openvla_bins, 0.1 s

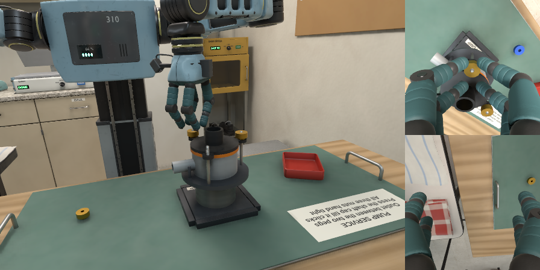R -455 -46 433, 4 94 33, 98 -10 15, 112, tips 19 -66 131, 19 66 131, -19 66 131, -19 -66 131. L -21 -28 537, 5 94 33, 51 -31 80, 9, tips 19 13 131, 19 -13 130, -19 -13 130, -19 13 130. Base. Camera 322, -4 -94 -33

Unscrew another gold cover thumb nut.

128 128 128 128 128 128 255 128 128 128 128 128 128 128 128 128 128 128 128 128 131 129 127 128 128 0 128 126 128 128 130 128 128 130 128 128 126 128 128 128 128
